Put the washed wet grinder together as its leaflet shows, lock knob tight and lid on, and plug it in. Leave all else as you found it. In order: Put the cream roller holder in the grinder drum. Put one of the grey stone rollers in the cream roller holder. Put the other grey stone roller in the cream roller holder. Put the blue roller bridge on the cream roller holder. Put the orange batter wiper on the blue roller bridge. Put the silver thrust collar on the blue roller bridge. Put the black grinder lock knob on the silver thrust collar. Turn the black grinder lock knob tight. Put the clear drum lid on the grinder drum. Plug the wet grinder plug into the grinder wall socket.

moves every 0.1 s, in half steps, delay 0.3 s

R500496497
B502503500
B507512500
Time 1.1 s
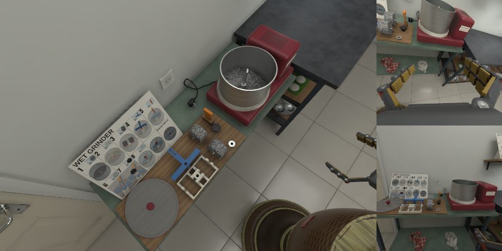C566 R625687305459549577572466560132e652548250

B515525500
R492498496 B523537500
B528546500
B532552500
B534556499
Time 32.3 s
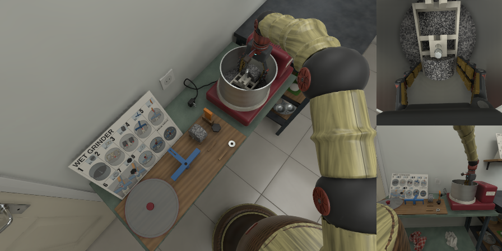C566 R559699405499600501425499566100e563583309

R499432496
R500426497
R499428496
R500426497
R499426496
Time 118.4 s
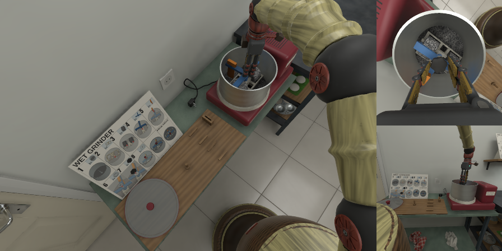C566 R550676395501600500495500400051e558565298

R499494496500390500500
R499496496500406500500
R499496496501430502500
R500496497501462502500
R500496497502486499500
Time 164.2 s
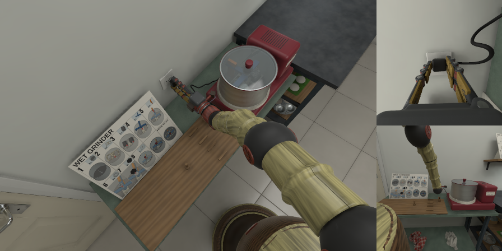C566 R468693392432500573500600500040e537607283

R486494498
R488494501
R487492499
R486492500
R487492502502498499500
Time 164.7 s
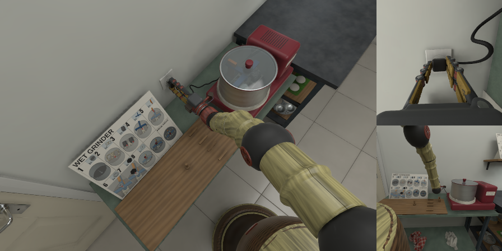C566 R466694391432500574500600499040e535607283

R488492504
R491492509
hold
hold
hold
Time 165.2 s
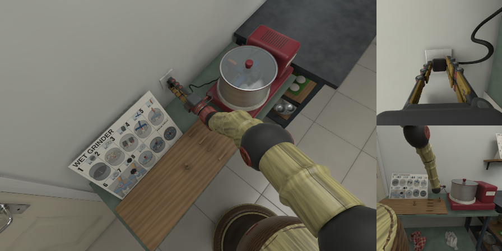C566 R465693391433501574500600500040e535608283

R497492500501500502490
R497492500501500502490
R497492500500500500490
hold
hold
hold
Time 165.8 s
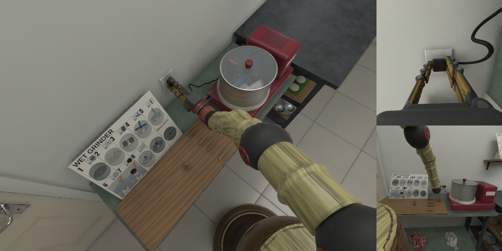C566 R464693392432500573500600500040e535608283

R498494501501500502500
hold
hold
hold
R497492502
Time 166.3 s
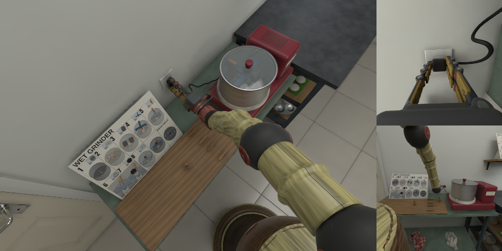C566 R464693392432501573501600499039e535608283

R493492505
R489492508
R485492513
R480492517
R477492519
R473492521
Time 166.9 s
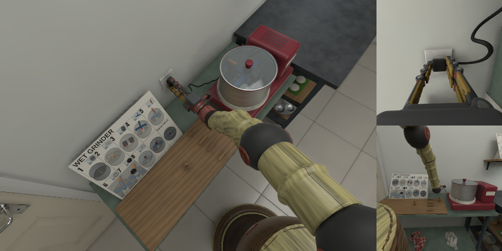C566 R464693392432501573500600499039e534608284

R475492520
R472492522
hold
hold
R478492518
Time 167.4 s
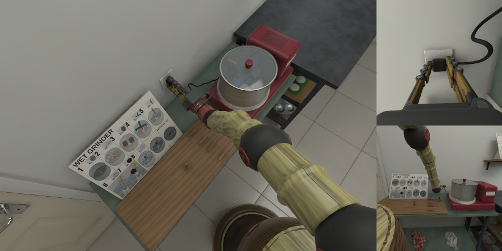C566 R463693393432500574500600500039e534610285

R483492514
R490492507
R497492500
R504492495
R506492491
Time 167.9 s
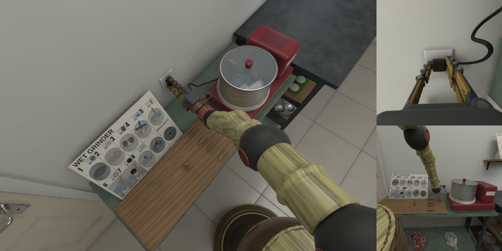C566 R463693393433500574500600500039e533610284

R506492491
hold
hold
R504492495501500502500
hold
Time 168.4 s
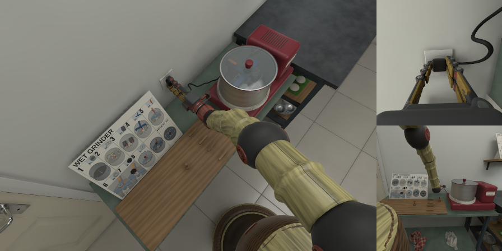C566 R463693393432500574500600500039e534608284

hold
hold
R505492494501500502521
hold
hold
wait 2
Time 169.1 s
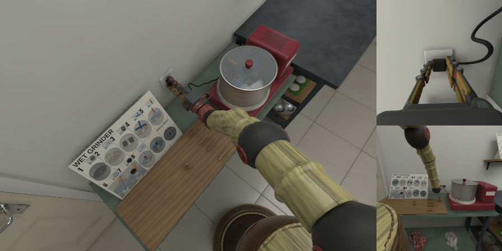C566 R463693393432500574500600500039e534608284

hold
hold
hold
R504502495
R514498485499500498500
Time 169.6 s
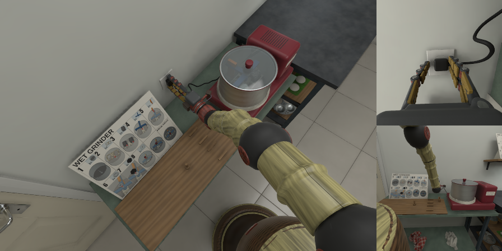C566 R464692393432499574499600501060e534608284

R526494472
R538486456
R538468446500498500500
R532452438501496502500
R524444434503496500500
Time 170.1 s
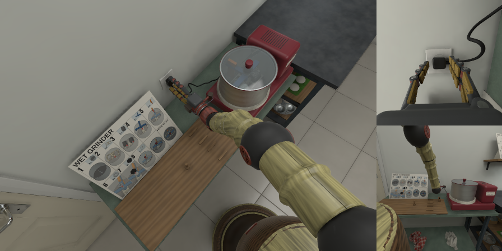C566 R467693389432501574500600499060e535606283

R521442433502496499500
R517446441500496500500
R513458456501496502500
R509474474
R505488489
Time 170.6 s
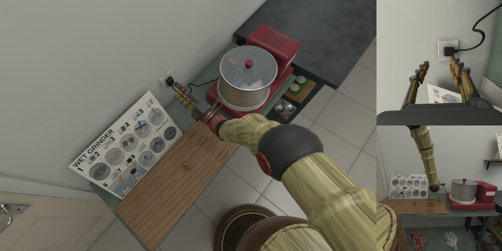C566 R474682374431501572501600499060e540592275

hold
hold
R500494497
hold
hold
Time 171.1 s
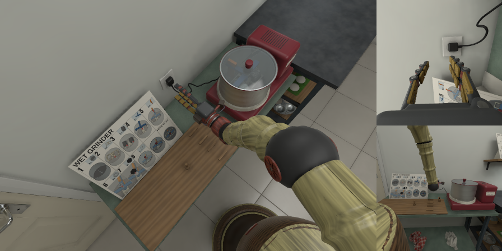C566 R476678369430500571500600500060e542586272

hold
hold
hold
R500496500
hold
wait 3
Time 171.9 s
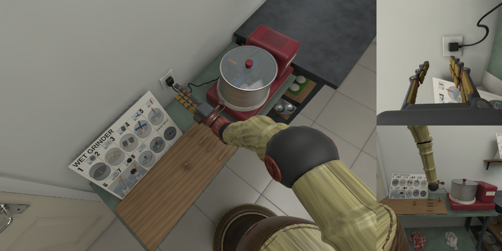C566 R475678369430500571500600500060e542586272

hold
hold
hold
hold
hold
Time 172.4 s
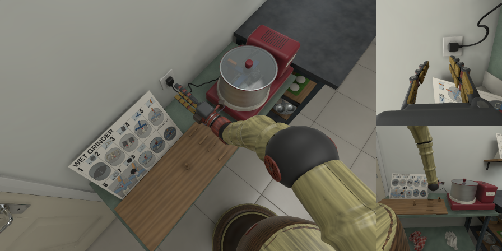C566 R475678369430500571500600500060e542586272

hold
hold
hold
hold
hold
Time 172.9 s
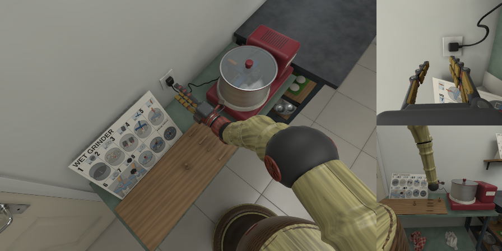C566 R475678369430500571500600500060e542586272

done
